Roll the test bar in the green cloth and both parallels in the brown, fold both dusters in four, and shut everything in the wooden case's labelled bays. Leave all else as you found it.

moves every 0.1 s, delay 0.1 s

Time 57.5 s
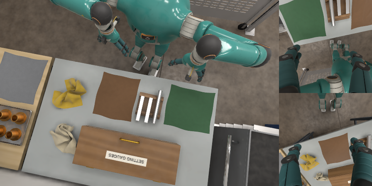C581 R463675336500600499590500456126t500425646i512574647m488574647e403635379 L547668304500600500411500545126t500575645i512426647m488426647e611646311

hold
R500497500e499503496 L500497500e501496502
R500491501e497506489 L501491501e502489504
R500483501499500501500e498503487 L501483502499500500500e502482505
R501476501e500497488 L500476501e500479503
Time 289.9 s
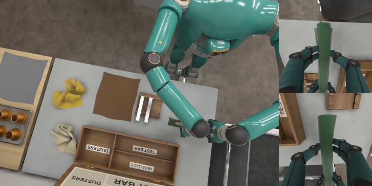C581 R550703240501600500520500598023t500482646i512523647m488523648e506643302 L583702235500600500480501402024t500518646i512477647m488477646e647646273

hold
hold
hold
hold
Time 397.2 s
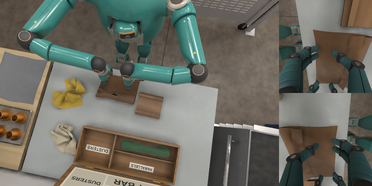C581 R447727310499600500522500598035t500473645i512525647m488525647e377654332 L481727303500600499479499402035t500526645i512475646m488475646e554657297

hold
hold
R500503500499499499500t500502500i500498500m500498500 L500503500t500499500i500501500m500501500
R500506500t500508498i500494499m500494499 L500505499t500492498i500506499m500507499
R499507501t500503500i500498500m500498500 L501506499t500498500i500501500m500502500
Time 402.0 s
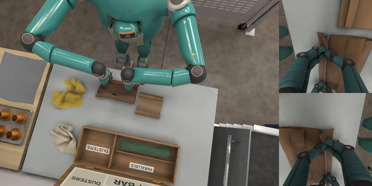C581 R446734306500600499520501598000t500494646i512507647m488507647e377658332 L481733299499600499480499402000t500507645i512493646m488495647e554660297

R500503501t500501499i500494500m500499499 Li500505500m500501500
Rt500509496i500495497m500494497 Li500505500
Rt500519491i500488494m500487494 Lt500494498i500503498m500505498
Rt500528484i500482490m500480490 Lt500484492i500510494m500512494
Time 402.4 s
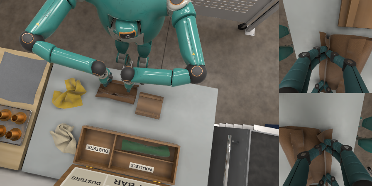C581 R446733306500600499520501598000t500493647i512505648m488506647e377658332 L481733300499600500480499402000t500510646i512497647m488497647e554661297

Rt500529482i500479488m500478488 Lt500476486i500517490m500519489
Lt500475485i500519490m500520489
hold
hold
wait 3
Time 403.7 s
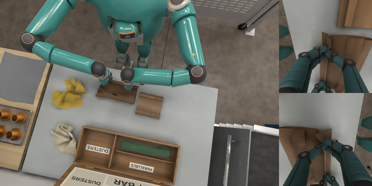C581 R446732306500600501521499598000t500495646i512505647m488506647e377658332 L481732299499600500480500402000t500508645i512497646m488498646e554660297

R497489491 L499489491502500499500
R497489489502500500500 L499490489
R497491488503500500500 L498491487502500500500
R497493488503500499500 L499493487503500500500
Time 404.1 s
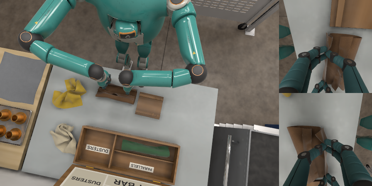C581 R445728302501600503522497598000t500495646i512505647m488506647e378655332 L480727296500600502479502402000t500508645i512497646m488498646e553657297

R497494487503500499500 L499495486503500499500
R496495486503500500500 L498496485503500499500
R496497485503500500500 L498497484503500499500
R496497485503500500500 L498497484503500499500
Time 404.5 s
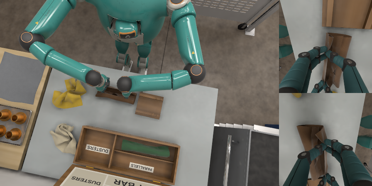C581 R444725296502600508521492597000t500495646i512505647m488506647e379655331 L479724289501600507479507403000t500508645i512497646m488498646e552657297

R496498485503500500500 L497498484503500499500
R496499484503500500500 L498500484503499499500
R496501484503500499500 L498501484503499499500
R496501485503500499500 L498501484503500499500
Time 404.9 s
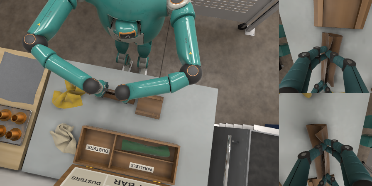C581 R443724290503599512521488597000t500495646i512505647m488506647e382656329 L477723283502599512479512403000t500508645i512497646m488498646e548657296

R496501485503500500500 L498501484503500499500
R496501485504500500500 L498501484503500499500
R496501485504500500500 L498501484504500499500
R496502485504500499500 L498502484504500499500
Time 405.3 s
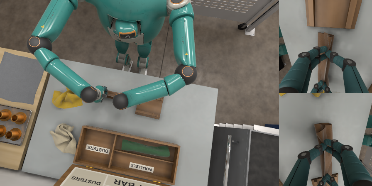C581 R442724284504598518521482596000t500495646i512505647m488506647e387657327 L476723276503598517479517404000t500508645i512497646m488498646e543658296

R497503487504500499500 L499504486504500499500
R497504490504500500500 L499505488503500499500
R497503493 L500504491502500499500
R498502495501500500500 L500503494
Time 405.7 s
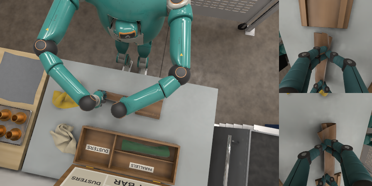C581 R441725279505597523521476595000t500495646i512505647m488506647e392659324 L475724271504597523479523405000t500508645i512497646m488498646e537660296

R498501498501500500500
R499501499
R499501500
hold
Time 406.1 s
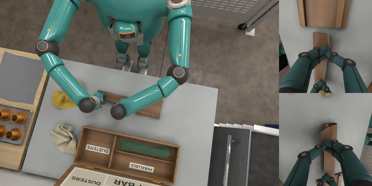C581 R441725278505597524521475595000t500495646i512505647m488506647e394660324 L475725270504597523479524405000t500508645i512497646m488498646e535660296

hold
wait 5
R499500498 L501501498501500499500
R498500497 L501501496
R498501495501500500500 L501501495502499499500
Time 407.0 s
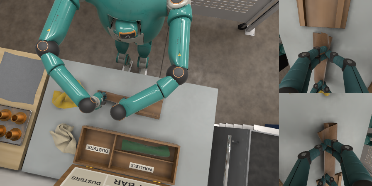C581 R441726278505597524521475595000t500495646i512505647m488506647e394660324 L475725270505597524479524405000t500508645i512497646m488498646e534660296

R498502494502500500500 L501501495502499499500
R497502494502500500500 L501502494502500499500
R497502495 L501503494502500499500
R497503496502500500500 L501504495502500499500
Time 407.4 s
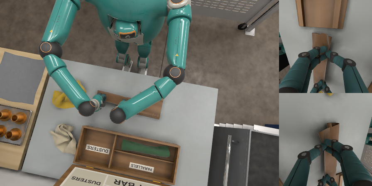C581 R440726275506596527521473594000t500495646i512505647m488506647e397661323 L474725268505596527480528406000t500508645i512497646m488498646e531661296

R498504496 L501504495502500499500
R498505496502500500500 L501505495
R498505497 L501505496501499499500
R498504498501500501500 L501504497
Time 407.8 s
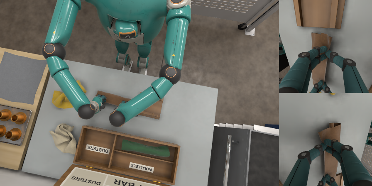C581 R440728274506595529520470593000t500495646i512504647m488506647e400662322 L474727266506595530480530407000t500508645i512497646m488498646e527662297

R498503499501500501500 L501503498501500500500
hold
L502502499
hold
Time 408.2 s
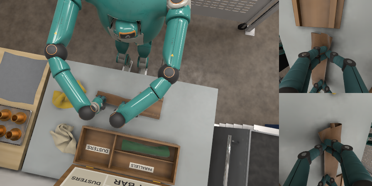C581 R440728274506595530520469593000t500495646i512504647m488506647e401663322 L474728266506595531480532407000t500508645i512497646m488498646e526663297

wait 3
R497501497t500525485i500483491m500481490 L502501498499500499500t500478488i500515492m500517491
R497502495t500509493i500496496m500494496 L501502498t500492494i500503496m500503496
R497502496t500491498i500510499m500509499 L501502497498500500500t500507500i500489500m500488500
R498501497498500500500t500484499i500515500m500514499 L501502497497499500500t500513501i500484501m500483501
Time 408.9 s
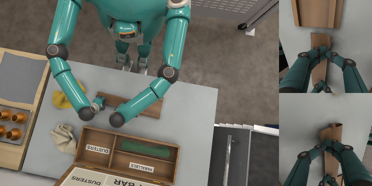C581 R439729272506595530520469593000t500494645i512505646m488507647e403663321 L474728266506595530480531407000t500508644i512496645m488496646e525663297

R499500498497500500500t500482500i500517501m500515500 L501501497497499500500t500515502i500483502m500482501
R500499498497500501500t500490501i500510501m500509501e494494501 L499500498497500501500t500509501i500490501m500490501
R499499498496500501500i500503501m500503501e495494500 L499499498497500501500t500503500i500497500m500497500
R499498498496500501500e494495502 L500498499496500501500
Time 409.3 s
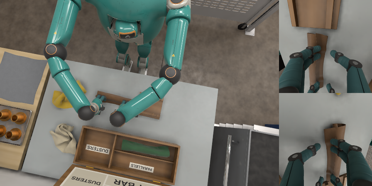C581 R439729271505596526521473594026t500478645i512521646m488521646e401662321 L474728264506596526480527406025t500522645i512480647m488479647e527663296

R500495500496501500500t500501500i500499500e491494503 L500495499496500501500
R501495504496500501500 L500495501496500501500
R501493505496500501500 L500493503495500501500
R501493506496500501500 L501493505496500501500
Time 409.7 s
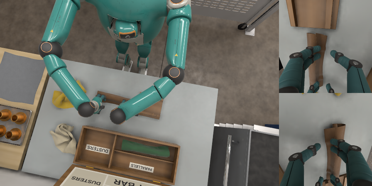C581 R439727272504598520521479596025t500479645i512520647m488520647e397660323 L474726264504598520480520404025t500522645i512480646m488480647e531661296

R501496507497500500500 L502496507498500500500
R501498507 L501498507
L500499504
hold
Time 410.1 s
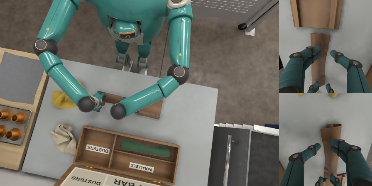C581 R439725274503599517521483596024t500479645i512520647m488520647e393658324 L475725267504599517480517404025t500522645i512480646m488480647e535659296

R500500500
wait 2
R501503501 L499502501500501501500
R502505501 L499505501
R502506500 L499506500
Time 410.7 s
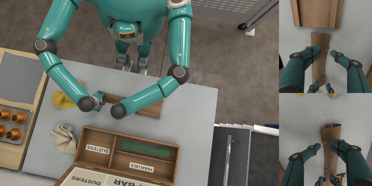C581 R439726275504598517521483596024t500479645i512520647m488520647e393658324 L474725267504599517479517404025t500522645i512480646m488480647e535659296

R501504498 L499505499
R500504497 L500504498499500500500
R499504497498500501500 L500504497498500500500
R499504496496500501500 L499504496497500501500
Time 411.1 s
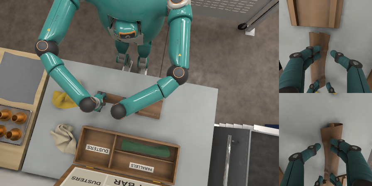C581 R440728274504598517521483596024t500479645i512520647m488520647e393659324 L474727267503599516479517404025t500522645i512480646m488480647e535660296

R499504494495500501500 L499504495496500501500
R499505494495500501500 L499505494495500501500
R499505494494500501500 L499505494493500501500
R499506494492500501500 L499506494492500502500
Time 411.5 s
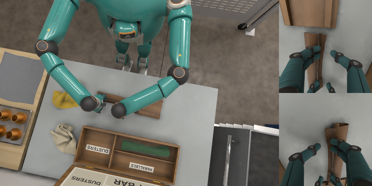C581 R439730272502599511521489597024t500479645i512520647m488520647e393660324 L474729264502599511479511403025t500522645i512480646m488480647e536661296

R499506494491500502500 L499505494491500502500
R498505495492500502500 L499505495492500502500
R499503495493500501500 L499503494493500502500
R499502493 L498502493
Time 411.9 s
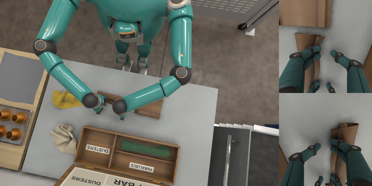C581 R439732269499600499521501598024t500479645i512520647m488520647e390660325 L473731261500600498479498402025t500522645i512480646m488480647e539661296

R499501492 L498501492
R498500491 L498500491
R498500490 L498500490
R498500489499500500500 L498499489
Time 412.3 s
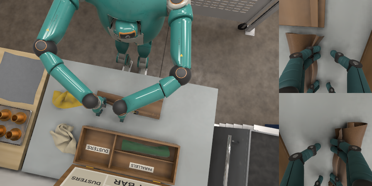C581 R438733266499600496521504598024t500479645i512520647m488520647e391660325 L472732258499600495479495402025t500522645i512480646m488480647e538661296

R498500489 L498500490
R498500490 L498500490499500500500
R499500490 L498499490
R499498491 L498497491
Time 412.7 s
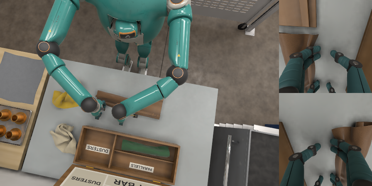C581 R437733262499600495521505598024t500479645i512520647m488520647e394661324 L472732254499600495479495402025t500522645i512480646m488480647e534662296

R499495494 L499495494
R499490498501500500500 L500490498501500499500
R500487501502500500500e501490499 L500487501502500499500
R500490501 L500491501
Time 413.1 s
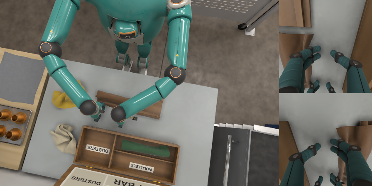C581 R437730259499600496521504598024t500479645i512520647m488520647e396660323 L471729251499600495479495402025t500522645i512480646m488480647e532661296

R500497501
hold
hold
hold
R497494501 L499497504t500508500i500492500m500492500
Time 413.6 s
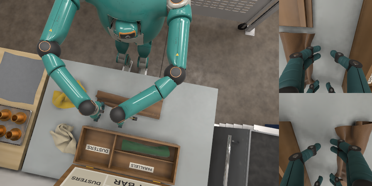C581 R437728259499600497521503598024t500479645i512520647m488520647e396658323 L471727251499600497479497402025t500522645i512480646m488480647e532660296

R494488503501500500500 L497494508501500500500
R489482505 L495491513i500493500m500493500
R485480508501500499500 L493491518502500500500
R482478510501500499500 L490492523
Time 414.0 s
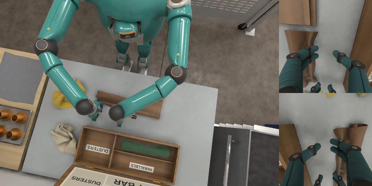C581 R434724260499600497521503598024t500479645i512520647m488520647e393656324 L470725254499600497479497402039t500529645i512473647m488473647e533658296

R481479511502500500500 L487494526
R481480512 L486495527501501499500
R481481514 L487496527
R481482515501500500500 L488498526501501500500
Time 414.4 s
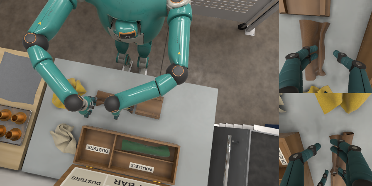C581 R426715265500600499521501598024t500479645i512520647m488520647e385651328 L465722265500600499478499402041t500529645i512472647m488472647e533656296

R482483515e481487513 L490499523
R482483516e481486514 L492500520
R482483518 L493501517501500500500
R483483519 L494503515
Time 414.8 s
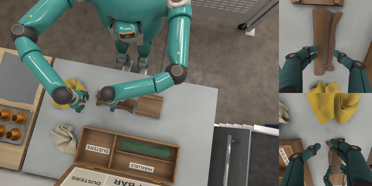C581 R420708271500600499521501598024t500479645i512520647m488520647e376646334 L461721274500600499477499403041t500529645i512472647m488472647e532656296

R484484519 L496504513
R486488518 L498505508
R488491516 L499506505
R491494512 L500506502
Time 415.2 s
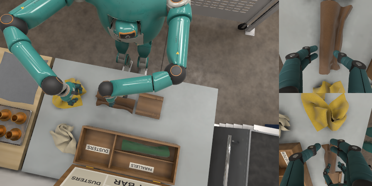C581 R412700280500600500522500598024t500479645i512520647m488520647e368642341 L459723280500600500477500403041t500529645i512472647m488472647e531656296

R494496508 L500505501
R497499504 L500503500
hold
hold
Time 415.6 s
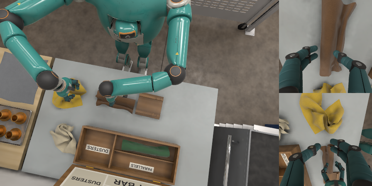C581 R409699284500600500522500598024t500479645i512520647m488520647e364641344 L459725281500600500477500403041t500529645i512472647m488472647e531658296

hold
L500501499
L500502499
L500504499
L500505499
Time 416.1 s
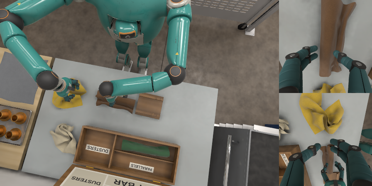C581 R409699284500600500522500598024t500479645i512520647m488520647e364641344 L459725281500600500477500403041t500529645i512472647m488472647e531658296

L500506500
L499506500
L499506500
L500506500
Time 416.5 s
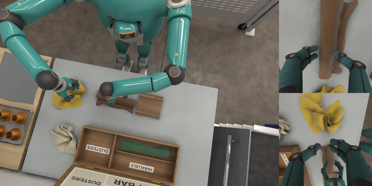C581 R409699284500600500522500598024t500479645i512520647m488520647e364641344 L459728281500600500477500403041t500529645i512472647m488472647e531659296

L500506500
L500506500
L500506500
L500506500
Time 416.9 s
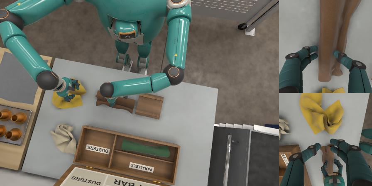C581 R409699284500600500522500598024t500479645i512520647m488520647e364641344 L459730281500600500477500403041t500529645i512472647m488472647e530661296

L500504500
L500503500
hold
hold
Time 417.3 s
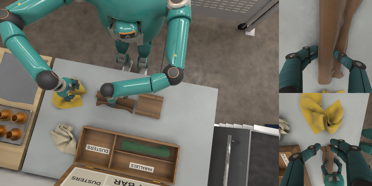C581 R409699284500600500521500598024t500479645i512520647m488520647e364641344 L459732281500600500477500403041t500529645i512472647m488472647e530662296

hold
Lt500495500i500505500m500505500
hold
Li500505500m500505500
Lt500496500i500505500m500505500
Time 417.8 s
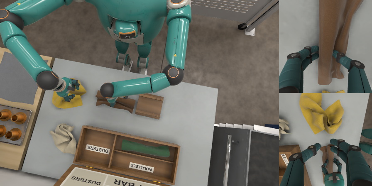C581 R409699284500600500522500598024t500479645i512520647m488520647e364641344 L459732281500600500477500403033t500525645i512475647m488475647e530662296

L500501500t500496500i500505500m500505500
L500502500t500496500i500505500m500505500
L500503500t500495500i500505500m500506500
Lt500495500i500506500m500506500
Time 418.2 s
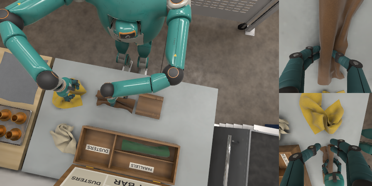C581 R409699284500600500522500598024t500479645i512520647m488520647e364641344 L459733281500600500477500403027t500522645i512479647m488479647e530662296

Lt500495500i500506500m500506500
Lt500499499i500507499m500507499
Li500507499m500507499
Li500507499m500507499
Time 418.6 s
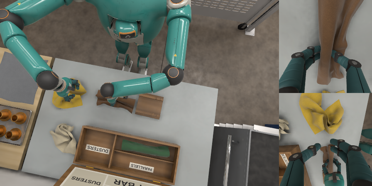C581 R409699284500600500522500598024t500479645i512520647m488520647e364641344 L459733281500600500477500403022t500521646i512482647m488482647e530662296

L500501499i500507499m500507499
Lt500499500
Lt500499500i500507499m500507499
L500502499i500507499m500507499
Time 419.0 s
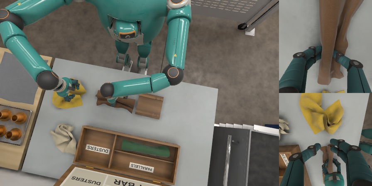C581 R409699284500600500522500598024t500479645i512520647m488520647e364641344 L459732281500600500477500403021t500524646i512485647m488486647e530662296

Li500504499m500507499
Lt500495498i500504498m500504498
Lt500484495i500512495m500511495
Lt500475490i500519491m500519491
L501501500t500470487i500523489m500523489
hold
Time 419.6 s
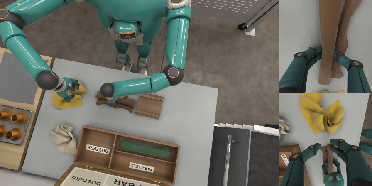C581 R409699284500600500522500598024t500479645i512520647m488520647e364641344 L458732281500600500477500403020t500524646i512487647m488487647e530662296

Li500522490
Lm500522490
hold
hold
hold
hold
hold
hold
hold
hold
hold
hold
hold
L500502500
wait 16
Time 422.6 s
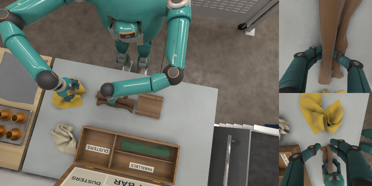C581 R409699284500600500522500598024t500479645i512520647m488520647e364641344 L459732281500600500477500403020t500524646i512487647m488487647e530662296

hold
L500500500
L500498500500501500500
L500495499
L500491499
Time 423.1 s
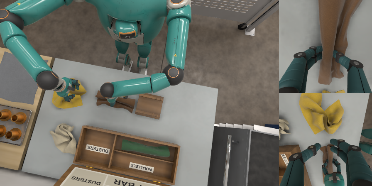C581 R409699284500600500522500598024t500479645i512520647m488520647e364641344 L459732281500600500477500403020t500524646i512487647m488487647e530662296

L500488500500500501500
L500487501
L500486500
L500487500
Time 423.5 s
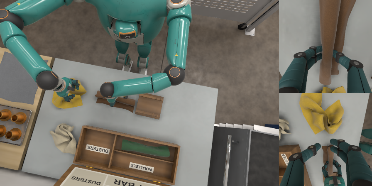C581 R409698284500600500521500598024t500479645i512520647m488520647e364641344 L459729281499600500476500403020t500524646i512487647m488487647e531660296

L500489500
L500489500
L500488500
L500489500
